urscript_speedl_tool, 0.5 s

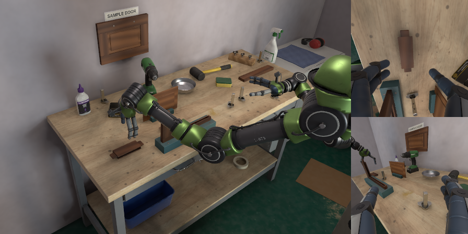R 420 787 1347, -98 10 19, 19 0 98, 126, tips 0 -75 146, 12 74 147, -12 74 147. L -174 831 1039, -6 100 7, -49 -9 87, 82, tips 0 50 145, 12 -49 146, -12 -49 147. Base. Camera 1859, 2 59 81, 100 -4 0

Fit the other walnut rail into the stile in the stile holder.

speedl(in_tool([0.000, -0.001, 0.000, 0.00, 0.00, 0.00]), a=5) # right
rq_move(0) # right
set_thumb([0.000, 0.000, 0.000]) # right
set_index([0.000, 0.000, 0.000]) # right
set_middle([0.000, 0.000, 0.000]) # right
speedl(in_tool([0.011, -0.003, 0.044, 0.09, -0.01, -0.14]), a=5) # left
rq_move(90) # left
set_thumb([0.000, 0.000, 0.000]) # left
set_index([0.000, 0.000, 0.000]) # left
set_middle([0.000, 0.000, 0.000]) # left
set_base([0.000, 0.000, 0.000])
